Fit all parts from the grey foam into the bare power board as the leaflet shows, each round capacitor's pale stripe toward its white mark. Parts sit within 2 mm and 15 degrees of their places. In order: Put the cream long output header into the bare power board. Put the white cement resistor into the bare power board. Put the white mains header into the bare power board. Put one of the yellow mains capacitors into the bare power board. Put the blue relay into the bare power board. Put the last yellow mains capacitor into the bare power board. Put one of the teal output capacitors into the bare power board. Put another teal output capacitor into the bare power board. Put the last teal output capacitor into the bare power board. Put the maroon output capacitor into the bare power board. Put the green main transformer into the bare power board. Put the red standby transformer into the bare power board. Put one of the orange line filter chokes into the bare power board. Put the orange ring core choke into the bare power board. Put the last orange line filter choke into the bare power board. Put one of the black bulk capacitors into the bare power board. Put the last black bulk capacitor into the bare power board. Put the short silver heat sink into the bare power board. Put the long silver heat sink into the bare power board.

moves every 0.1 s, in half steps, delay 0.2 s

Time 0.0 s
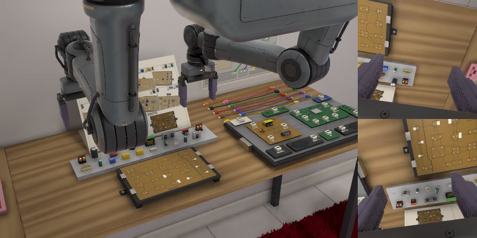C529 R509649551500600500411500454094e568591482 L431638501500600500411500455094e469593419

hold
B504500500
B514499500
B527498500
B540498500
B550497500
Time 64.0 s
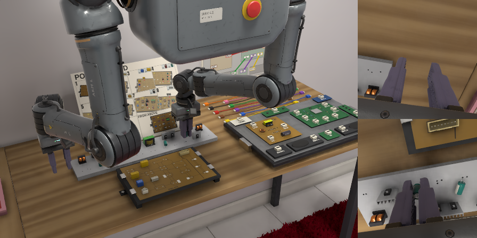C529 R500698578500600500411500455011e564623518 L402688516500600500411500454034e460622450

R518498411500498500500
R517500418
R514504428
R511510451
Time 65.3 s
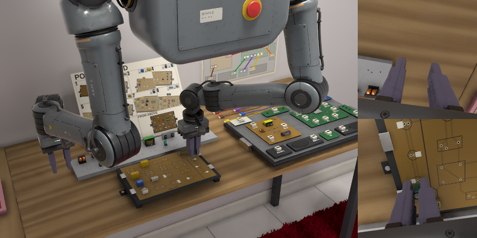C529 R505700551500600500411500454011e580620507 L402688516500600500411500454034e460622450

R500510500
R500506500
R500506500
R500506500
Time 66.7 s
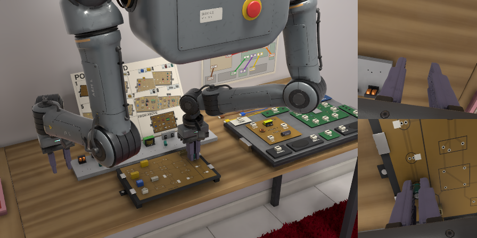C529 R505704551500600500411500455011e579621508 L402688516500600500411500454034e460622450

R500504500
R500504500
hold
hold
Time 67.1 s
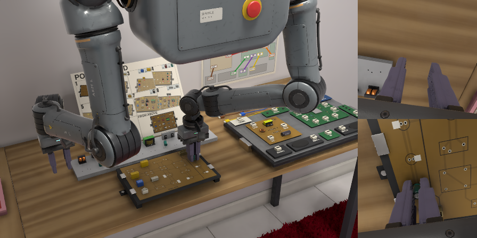C529 R505704551500600500411500455011e579621508 L402688516500600500411500454034e460622450

R500500500500500500510
hold
hold
hold
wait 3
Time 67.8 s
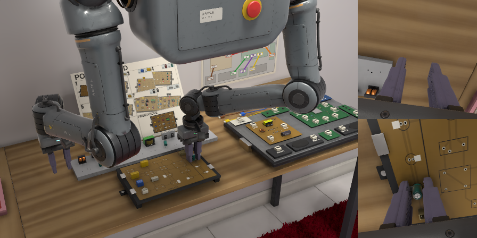C529 R505704551500600500411500455021e579621508 L402688516500600500411500454034e460622450

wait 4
R500496500
R500488500
R500478500
R494460505500502500504
R486440516500504500500
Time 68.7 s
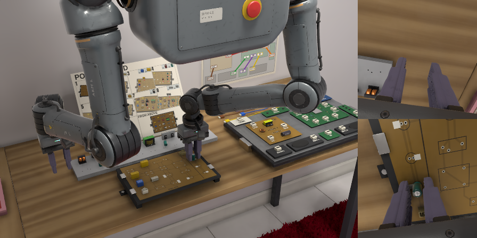C529 R505702551500600500411500455021e579621508 L402688516500600500411500454034e460622450

R466446536500512500500
R444474559500520500500
R430494572500526500500
R426498577500528500500
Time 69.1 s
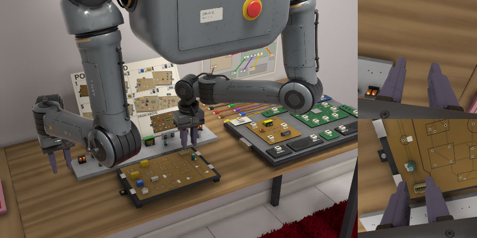C529 R500692557500600500408500461025e577621508 L403688516500600500411500454034e460622450

R431508570500528500500
R440524561500522500500
R458536543500514500500
R480540520
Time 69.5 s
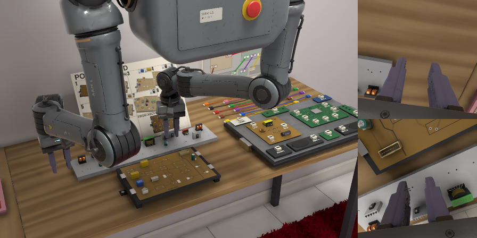C529 R483694575500600500402500483025e554623522 L402688516500600500411500454034e460622450

R496532504
R502514500 L502500498
hold
hold
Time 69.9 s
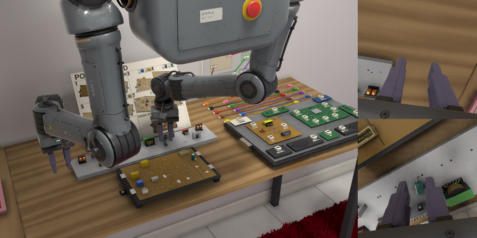C529 R480701577500600500401500485025e550622525 L402688516500600500411500454034e460622450

hold
R500520500
R498538500
R498536500
R500524500
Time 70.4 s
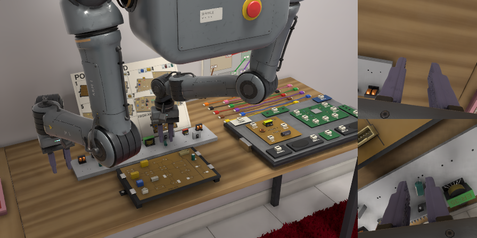C529 R480702578500600500401500485025e550622525 L402688516500600500411500454034e460622450

hold
hold
R500500500500500500475
hold
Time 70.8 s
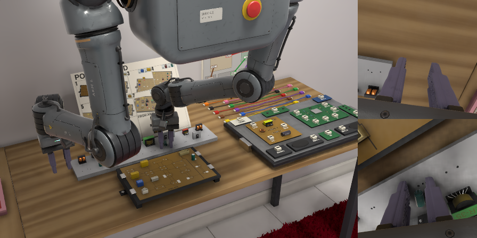C529 R480708577500600500401500485025e548621526 L402688516500600500411500454034e460622450

hold
hold
hold
hold
hold
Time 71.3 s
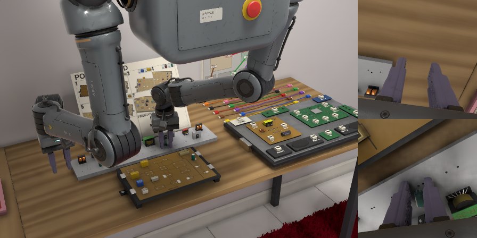C529 R480708577500600500401500485012e548621526 L402688516500600500411500454034e460622450

hold
R500486500 L507474505500500500491
R498472498504496504500 L515448512
R487460491521480528500 L535440528500506500500
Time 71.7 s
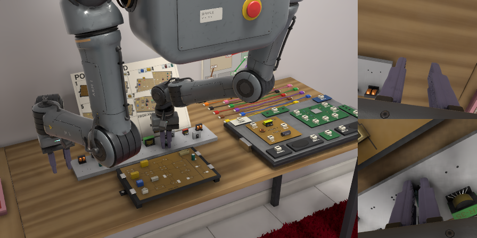C529 R480707577500600500401500485011e548621526 L403686516500600500411500454034e461622451

R475448479540464554500e614510441 L557442542498512500500
R473444473557456562500e642498456 L574456548498518498500
R469444477568458565500e634486475 L577468556500522500500
R468442479573464562500e604482480 L575476560500522500500
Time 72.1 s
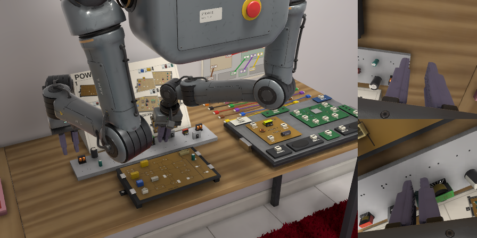C529 R476698575473594519408481465011e561623518 L412675523500600500408500460025e466622454

R474442479577472556500 L573482556500522500500
R480440480582482549500 L572484554500524500500
R484436480585492545500e496500480 L572486554500526498500e503500530
R485438475577500538500e472506481 L575486556500526498500e504500538
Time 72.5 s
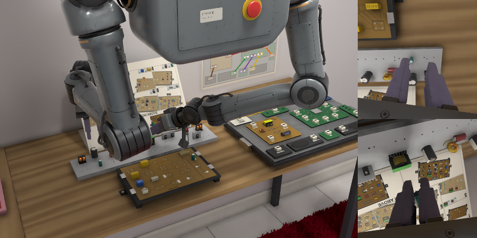C529 R470684570428546553434479428011e585620512 L431669537499600500402499479025e465622457

R489446477562504529500 L579484562502526498500e500500538
R492464481538504518500 L579484562500526500500e499498542
R497484490517504508500 L581484559500526500500
R500496500 L581484561500522498500
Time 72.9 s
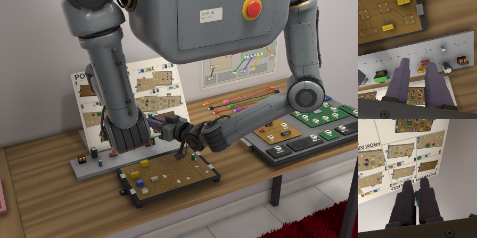C529 R467673565424505564436498424011e580621509 L446666548500600500400500496025e465622463

L577486558500518498500e495496545
L562488548502514500500e490496533
L542492532502508500500e490496523
L524494517e495498513
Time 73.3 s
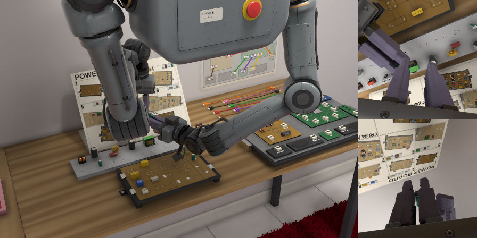C529 R467672565425500566434500425011e577621507 L464663561500600500401500512025e464621474

Le498500504
L502500500
hold
L500500500500502500500
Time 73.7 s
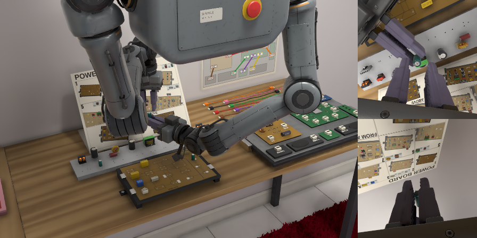C529 R467672565424500566434500424011e577621508 L468662564500600500401500514025e463621477

L500510500
L500526498498504500500
L500530498
L500522500
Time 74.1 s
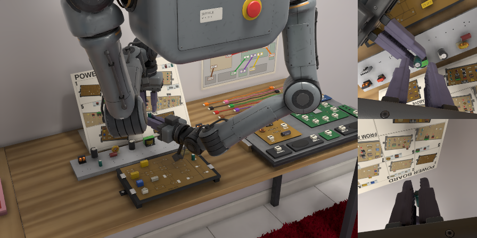C529 R467672565424500566434500424011e577621508 L468664564500600500401500516025e463621477

L500512500
hold
hold
L500500500500500500475
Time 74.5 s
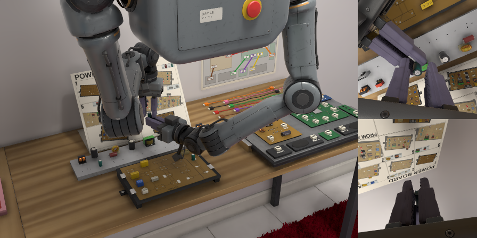C529 R467672565424500566434500424011e577621508 L468668564500600500401500517025e461621477

hold
hold
hold
hold
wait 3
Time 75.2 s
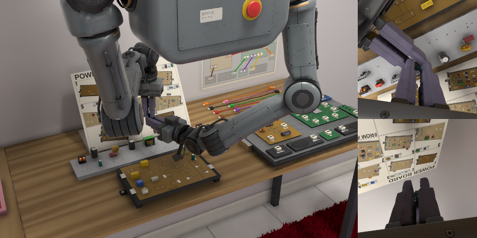C529 R467672565424500566434500424011e577621508 L468668564500600500401500517011e461621477

R500500500500500500511
hold
hold
hold
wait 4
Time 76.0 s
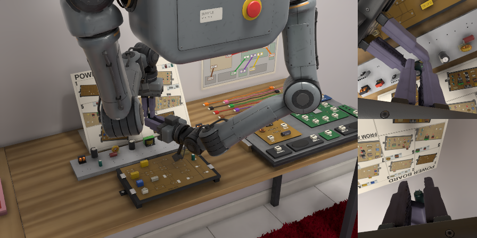C529 R467672565424500566434500424022e577621508 L468668564500600500401500517011e461621477

R511500491
R522500481
R535500470
R547502471498500498500
R562510497481510492500
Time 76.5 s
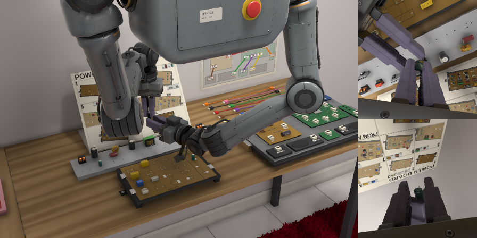C529 R470672562424501566434500424022e581620505 L468668564500600500401500517011e461621477

R576518532460520484500
R584524549441530478500
R590530550428538472500 L504502500
R587530543424540470500e531484489 L519512488500502500500
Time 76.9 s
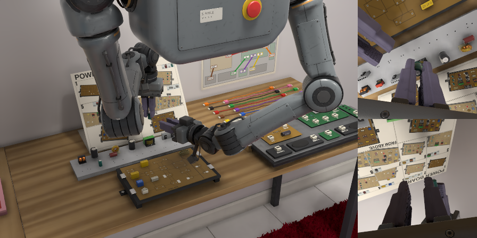C529 R485675564432521571427490433022e594615501 L468668564500600500401500517011e461621477

R584528535422540470500 L534522476
R582526531422540468500 L551532466500504500500
R578524528422540468500 L562538461500506500500
R578520530422540468500 L568542456500506500500
